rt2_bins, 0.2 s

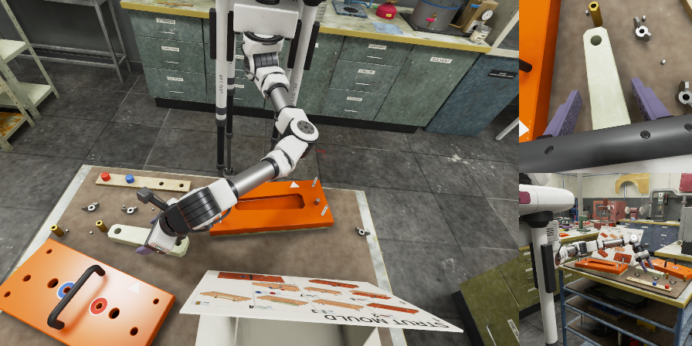R 845 -233 44, -7 -62 -78, -99 11 0, 68. Base. Camera 1126 -7 649, -65 4 -76, -5 99 10

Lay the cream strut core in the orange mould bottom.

0 128 128 128 128 128 128 107 128 128 128
